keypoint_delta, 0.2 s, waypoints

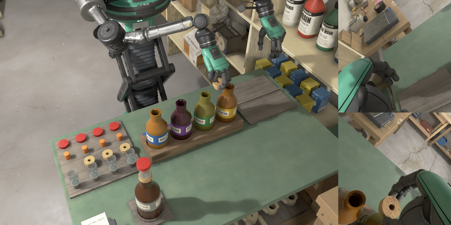R 151 787 921, -1 100 0, 49 1 -87, 32, tips 15 23 124, 24 70 125, 7 69 125, -10 43 56, -22 42 51. L 358 786 1093, -1 100 0, -48 0 88, 53, tips 15 -13 124, 24 -80 126, 7 -81 125, -10 -40 66, -22 -40 59. Base. Camera 1043, -2 71 70, 100 3 0

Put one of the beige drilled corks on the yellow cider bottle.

R530505512504501485499500517t501513497i499493499m500495498r500500500l501499501 L500500500502500496497500504t500500500i500500500m500500500r500500500l500500500 B500500500
